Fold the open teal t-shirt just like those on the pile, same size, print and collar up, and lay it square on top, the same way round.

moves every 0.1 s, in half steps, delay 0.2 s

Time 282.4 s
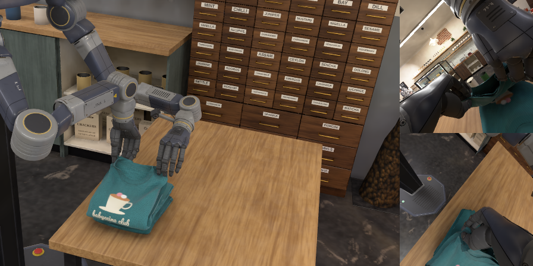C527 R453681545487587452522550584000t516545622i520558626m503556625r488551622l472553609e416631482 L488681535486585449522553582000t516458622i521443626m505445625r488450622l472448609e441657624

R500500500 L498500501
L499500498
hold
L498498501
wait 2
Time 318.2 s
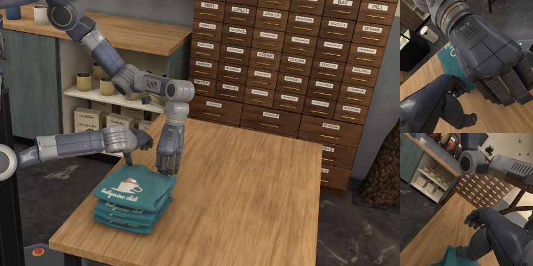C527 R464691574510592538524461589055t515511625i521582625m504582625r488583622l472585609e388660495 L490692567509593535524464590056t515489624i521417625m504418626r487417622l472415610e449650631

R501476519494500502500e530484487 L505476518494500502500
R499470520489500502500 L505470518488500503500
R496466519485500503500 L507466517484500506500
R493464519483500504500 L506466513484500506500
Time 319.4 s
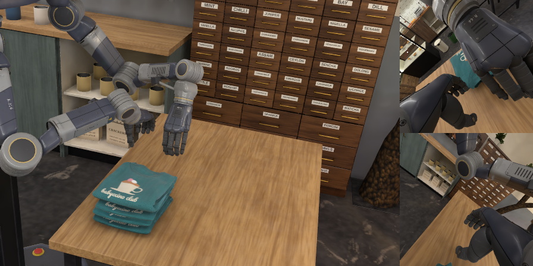C527 R463679581506597522525477594055t515511624i521582625m504582625r488583622l472585609e403651491 L493679573505598518526481595056t515489624i521417625m504418626r487417622l472415610e449650637

R497500499
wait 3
L498498501
Le494506487
Le490512478
R496496498500502500500t500493500i500507500m500507500r500507500l501504500 L496498501500498500500t500507500i500493500m500493499r500493500l500494499
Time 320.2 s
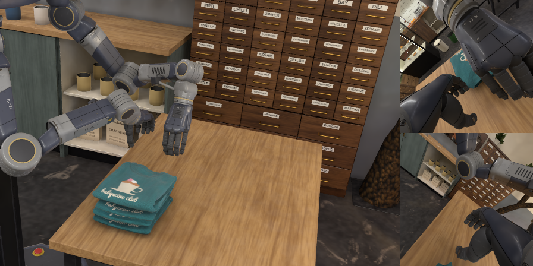C527 R463679581506597522525477594055t515511624i521582625m504582625r488583622l472585609e403651491 L494679573505598519526481595056t515489624i521417625m504418626r487417622l472415610e449650637

R493488493500506500500l501505500 L498492504499494498500
R489482488498508501500t500494501i500506500 L500486507499490498500i500495500
R487478487498510501500l500503499 L498486508499488498500m500498500
R487474484500514500500 L497484509496488498500
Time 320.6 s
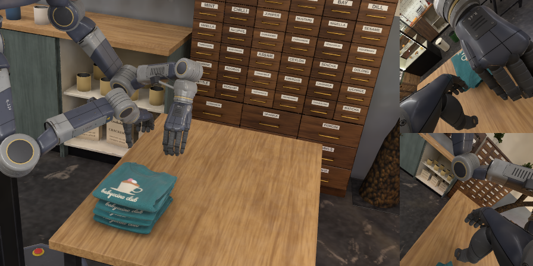C527 R463677580506597522528477593067t515505624i521588625m504588625r488589622l473589609e402651491 L494678574505598518523481596068t515495624i521411625m504412625r487411622l472409609e447652634

R485472481500514500500 L498482511496486498500
R483474478498514501500e482496483 L498482511497484499500
R482476476499516503500 L496484512497484499500
R482480473501518502500 L496486512496482498500
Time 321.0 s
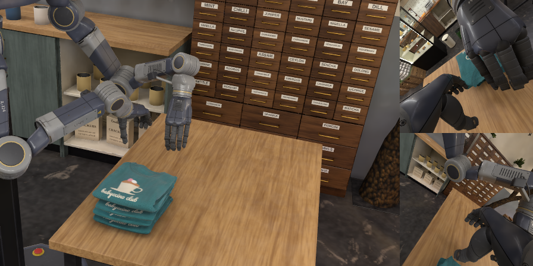C527 R460672576508597521537478590070t515504625i521589625m504589625r488589622l472592608e398652488 L493674576504599516512483598070t515496624i521411625m504411625r487410622l472409609e446653636

R480486470498520501500 L494488513496480498500
R480490466498520501500 L493490514496480498500
R480494463498522501500 L489492517496478498500
R476496461498522501500 L486494519495478496500
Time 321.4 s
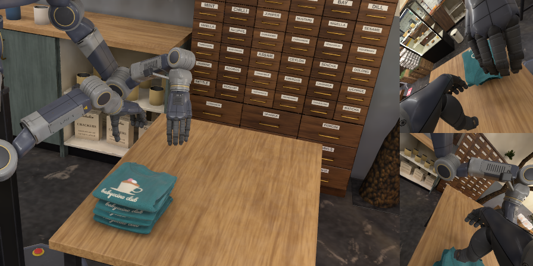C527 R456668569510598519550479584070t515504625i521589625m504589625r488589622l472592608e391653486 L493672579503599514498486599070t515496624i521411625m504411625r487410622l472409609e443655637

R476494456498522501500 L482494519495478496500
R476494453498524501500e444508499 L480494521496476498500
R474496450499526503500 L476494521496476498500
R473496448499526503500 L474496522496474498500
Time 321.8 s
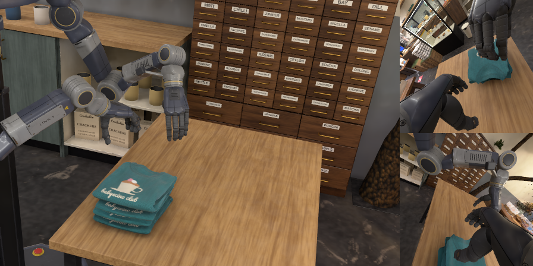C527 R452667560513598516565479574070t515504625i521589625m504589625r488589622l472592608e379656486 L490670583503599511480490597070t515496624i521411625m504411625r487410622l472409609e436660639

R472496447498524501500 L471496522495474496500
R472498444498526501500 L468496521495474496500
R474498443499526503500 L467496519496474498500
R474498443499526503500 L468498517494474499500
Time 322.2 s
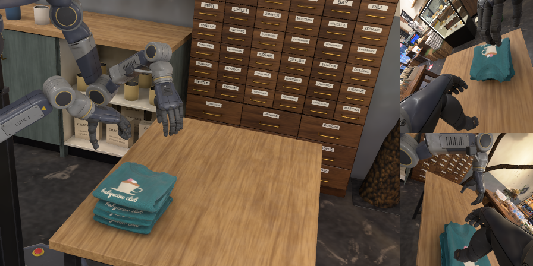C527 R447666548515598513578480559070t515504625i521589625m504589625r488589622l472592608e364658487 L484670587504600508461495592070t515496624i521411625m504411625r487410622l472409609e425665639

R474498443497526502500 L470498513493474497500
R477500443497526502500e447478492 L472498512495474496500
R478500445499526503500e447462475 L472500512496474498500
R477502448499526503500e450448464 L471500510496474498500
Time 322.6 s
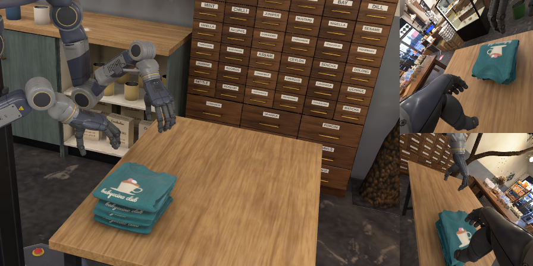C527 R441666534515598509589482542070t515504625i521589625m504589625r488589622l472592608e350655487 L477669590505600504443500582070t515496624i521411625m504411625r487410622l472409609e413669637

R478502450498526501500e451442466 L471502510495474496500
R480504451498526501500e453444473 L471502510495476496500
R480504451498524501500e456450481 L471502510496476498500
R481506453500524500500e461444481 L472502509496478498500
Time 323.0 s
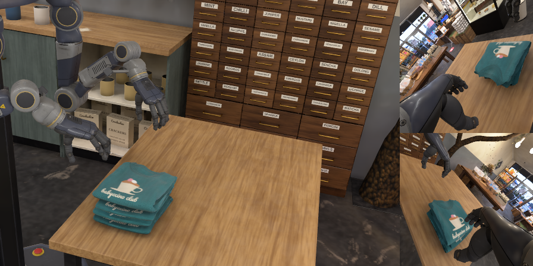C527 R437666522516599506596483523070t515504625i521589625m504589625r488589622l472592608e338644481 L471670592507600501427504568070t515496624i521411625m504411625r487410622l472409609e399670633

R482506454500524500500e470428472 L472502509496478498500
R483506456498522501500e477424469 L474502508496478498500
R484508458498520501500e484428472 L474502508496480498500
R486508461499520503500e491438475 L475502509496480498500
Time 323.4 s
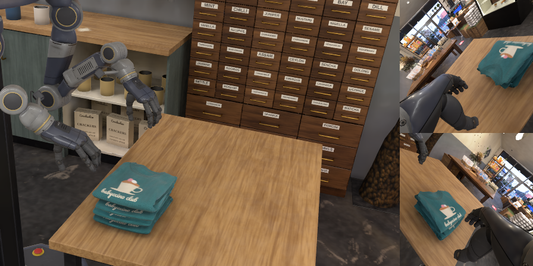C527 R433668511516599502599484505070t515504625i521589625m504589625r488589622l472592608e329631476 L465670594509600499416508554070t515496624i521411625m504411625r487410622l472409609e386670629

R486508464499518503500e492446484 L477504508496482498500
R487508466500518500500e493452490 L478504507496484498500
R488508467500516500500e494462494 L480504506496484498500
R490506471498514501500e498470494 L482502505496484498500
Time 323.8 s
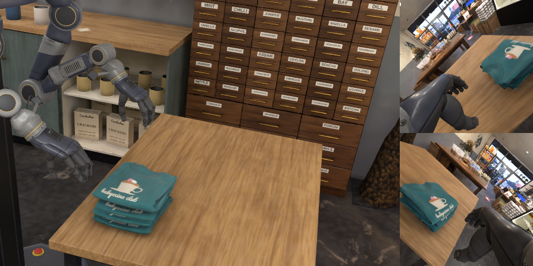C527 R430670502514599500598486490070t515504625i521589625m504589625r488589622l472592608e326616470 L460671595511599498409511541070t515496624i521411625m504411625r487410622l472409609e372665626

R492506474498514501500e497474492 L483502504497486499500
R493506478498512501500e498480494 L484504506499488498500
R492504481498510501500e496484498 L487502506499490498500
R493502486500508500500e500486500 L491500504499494498500
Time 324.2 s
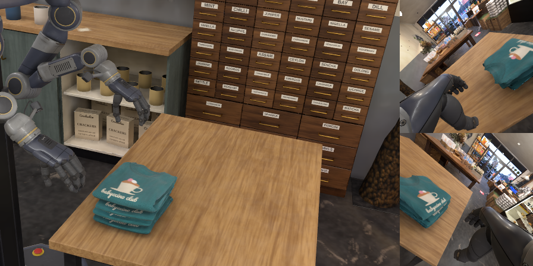C527 R428672495514599498597486479070t515504625i521589625m504589625r488589622l472592608e325609469 L456671596512599497405513530070t515496624i521411625m504411625r487410622l472409609e361661625

Re498494501 L495500503
hold
hold
hold
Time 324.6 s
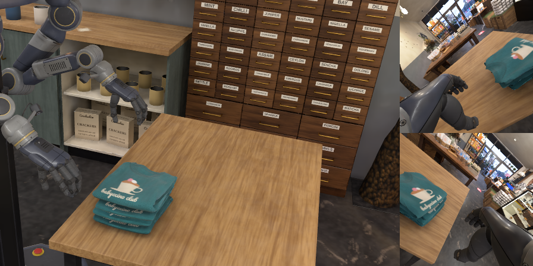C527 R427672492514599497596486475070t515504625i521589625m504589625r488589622l472592608e325606469 L455672596513599497404514526070t515496624i521411625m504411625r487410622l472409609e356657625

hold
hold
R501500504 L501502502498498501500
hold
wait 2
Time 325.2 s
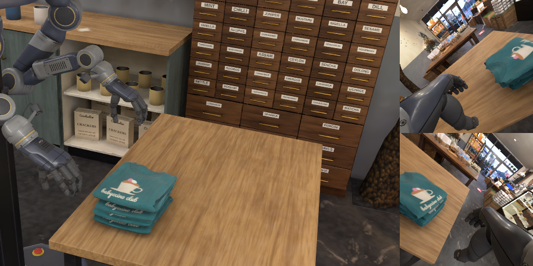C527 R427672492514599497596486475070t515504625i521589625m504589625r488589622l472592608e325606469 L455672596513599496404513525070t515496624i521411625m504411625r487410622l472409609e356657624

R502498503501496497500t500506500i500492500m500492500r500492500l500493501e507486496
R507498503501492494500t500510500i500487500m500488500r500488500l500488501e503474491
R508500502503488493500t500510500i500488500m500488500r500488500l500488500
R509500503503486493500t500510500r500495500l500491500e507474493 L499500503
R509498506504486492500t500509500i500495500m500495500r500495500l500496500e509470492
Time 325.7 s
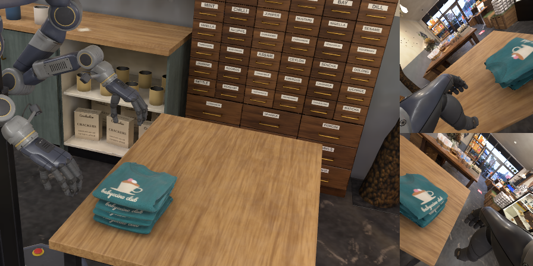C527 R428672492516599498596484478058t515509625i521582625m504582625r488582622l473584610e326604468 L455672596513599496404513525070t515496624i521411625m504411625r487410622l472409609e356658624

R511498505504484492500t500500499i500498500m500499500r500496500l500497500e503476493
R512500504506482491500t501508498i500492499m500495499l500499500e507484496
R513502506505480489500t500502500i500499500m500499500e512482492
R513502506505480489500t500512498i500496499m500498499
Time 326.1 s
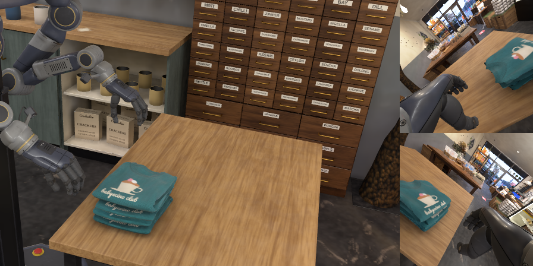C527 R431672493521598504597480488040t515519625i521574625m504574625r488574622l472576609e327598466 L455672596513599496404513525070t515496624i521411625m504411625r487410622l472409609e356657624

R516502506507478488500t499499501i500502501m500500501
R516502506507476488500
R516504506507476488500t500495501
R519504507507476486500
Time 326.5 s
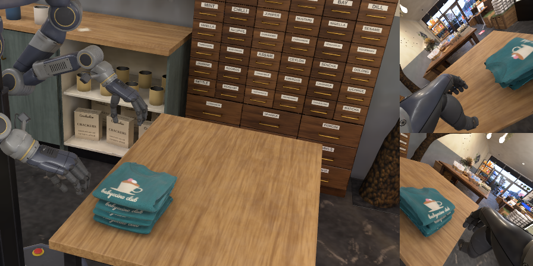C527 R434673494528595512596472503030t515526623i521570625m504572625r488573622l472575609e331594464 L455672596513599496404513525070t515496624i521411625m504411625r487410622l472409609e356658624

R518504509507474486500
R518506509507474486500
R520506508507474486500
R519506511509472484500
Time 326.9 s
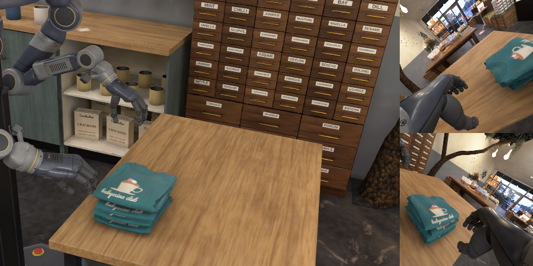C527 R439674496533591524590462519036t515521624i521572626m504572626r488573622l472575609e338593460 L455672596513599496404513525070t515496624i521411625m504411625r487410622l472409609e356658624

R519508511509472484500
R519510511507472486500
R521510513507472486500
R521512513508472487500
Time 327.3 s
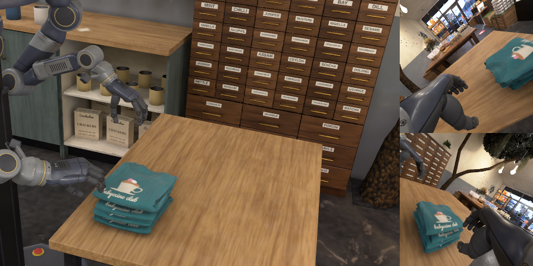C527 R443675498537585537579450535036t515521624i521572626m504572626r488573622l472575609e347597457 L455672596513599496404513525070t515496624i521411625m504411625r487410622l472409609e356658624

R521514513508472487500
R521514513507474486500
R519516514507474486500
R517516515507474486500e545548506
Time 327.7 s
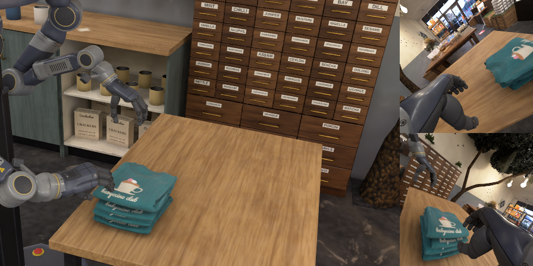C527 R448678501536578551565440547036t515521624i521572626m504572626r488573622l472575609e359604455 L455672596513599496404513525070t515496624i521411625m504411625r487410622l472409609e356658624

R517516515506476487500e543552510
R516518516507478488500e544546512
R516518516507478488500e548538514
R514516517505478489500
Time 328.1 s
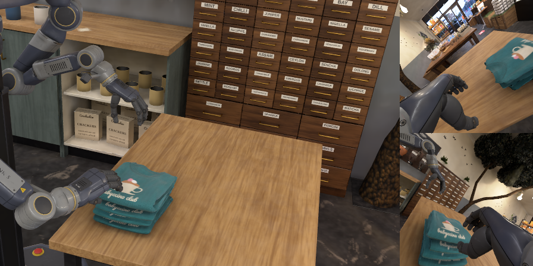C527 R452682504533572562547431555036t515521624i521572626m504572626r488573622l472575609e369614456 L455672596513599496404513525070t515496624i521411625m504411625r487410622l472409609e356657624

R512516518505480489500
R511514517506482491500
R511514517504484492500
R511514517502486492500
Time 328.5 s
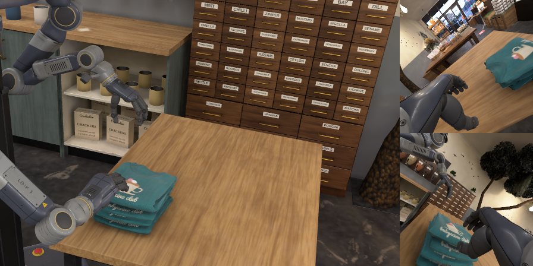C527 R455686508528566570532425558036t515521624i521572626m504572626r488573622l472575609e380622460 L455672596513599496404513525070t515496624i521411625m504411625r487410622l472409609e356657624

R509514518503486493500
R507514517503488493500
R507514517503490493500
R506510516
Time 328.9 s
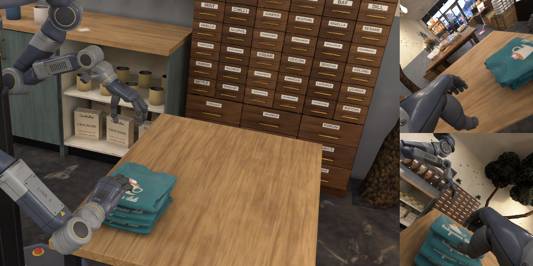C527 R458689511523562575520421558036t515521624i521572626m504572626r488573622l472575609e390628464 L455672596513599496404513525070t515496624i521411625m504411625r487410622l472409609e356657624

R503510515500498500500
R501510516
R503508515
R503508512
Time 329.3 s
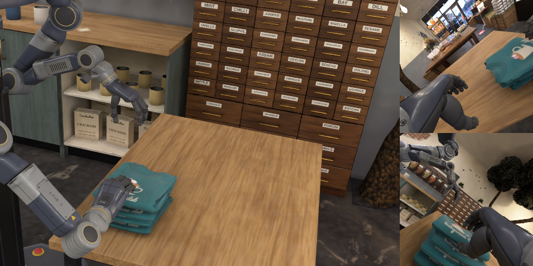C527 R459692514520560577515420558036t515521624i521572626m504572626r488573622l472575609e394631468 L455672596513599496404513525070t515496624i521411625m504411625r487410622l472409609e356657624

R502508513
R501508512
R501508512t499496501
R501508512t499494501
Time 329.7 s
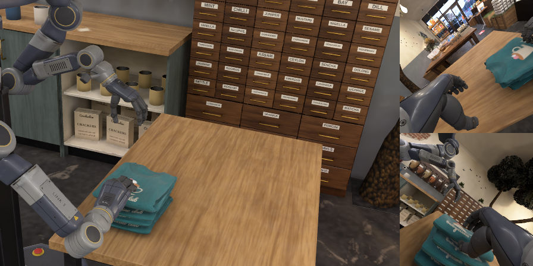C527 R460694517520560577515420558032t515524624i521572626m504572626r488573622l472575609e395633469 L455672596513599496404513525070t515496624i521411625m504411625r487410622l472409609e356657624

R499506510t499493501
R500506507t499492501
Rt499491501
Rt499490501
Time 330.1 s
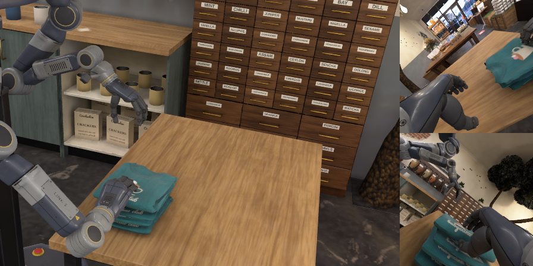C527 R460695518520560577515420558031t515526624i521572626m504572626r488573622l472575609e396633470 L455672596513599496404513525070t515496624i521411625m504411625r487410622l472409609e356657624

Rt499489501
Rt499495501i500498500m500499500r500496500l500497500
Rm500498500r500497500
Rt500499501i500495500m500495500r500497500l500497500
R499504506t500501500i500496499m500498499r500494500l500494500
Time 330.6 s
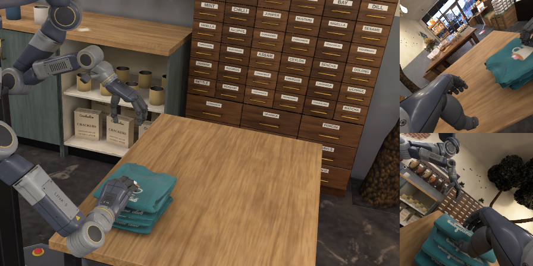C527 R460695519520560577515420558031t515525624i521571626m504572626r488571622l472573609e396633470 L455672596513599496404513525070t515496624i521411625m504411625r487410622l472409609e356657624

Rt500506499i500494499m500497499r500493500l500493500
R498502508t501510497i500493498m500497499r500494500l500494500
R499502506t501510498i500494499
Ri500496499m500497499r500498500l500498500
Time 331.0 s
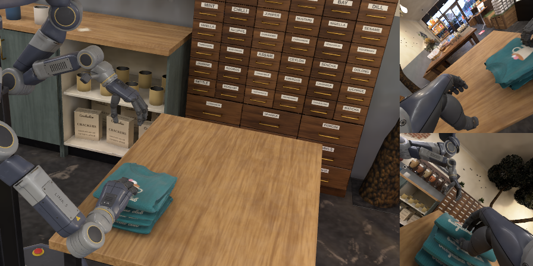C527 R460696519520560577515420558021t516531623i521565625m504568625r488564622l472567609e396634470 L455672596513599496404513525070t515496624i521411625m504411625r487410622l472409609e356657624

Rt500504499i500497499r500498500l500498500
Rt500503499i500497499m500497500r500498500l500497500
Rr500498500
R499500503
R499502503t500503500i500497500m500499500
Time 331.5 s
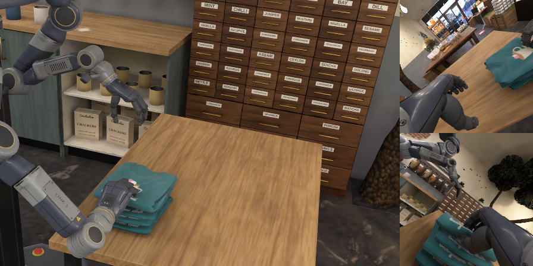C527 R460696519520560577515420558008t516539621i521560624m504564624r488561622l472563609e396634471 L455672596513599496404513525070t515496624i521411625m504411625r487410622l472409609e356657624

Rr500499500l500499500
R498500501i499497500m500499500r500498500
Rt500504499i499496499m500498500l500498500
Ri500495499r500498500
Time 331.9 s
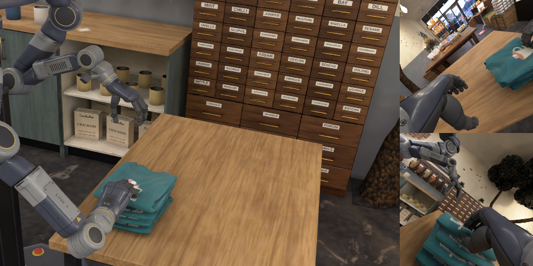C527 R460696519520560577515420558005t516540622i521559624m504562624r488559622l472561609e397634471 L455672596513599496404513525070t515496624i521411625m504411625r487410622l472409609e356657624

Rt500504499m500498500r500498500l501498500
Rt501505499i500495499m500498500r500498500
Rr500498500l500498500
Ri499495498m500498499r500498500
Rt500506498i500494498m500498499l500498500
hold
Rm500498500r500499499
hold
R498500501r500499500
R497500499r500499500
R496498498
